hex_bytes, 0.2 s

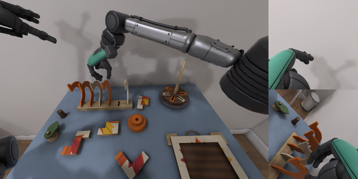R -145 241 354, 1 98 19, -100 1 0, 19, tips 15 30 124, 24 64 125, 6 64 126, -10 40 66, -22 39 60. L -280 47 342, 42 53 74, 64 40 -65, 96, tips 15 12 123, 23 -106 124, 6 -106 125, -10 -40 67, -21 -39 60. Base. Head 12 28. Camera 412, -4 67 74, 100 5 0

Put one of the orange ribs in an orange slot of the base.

81F804872800800800CB5800800800800800800800800800800800800800800800800800800800800800000800800800800800800800800800800800800800800800800800800800800
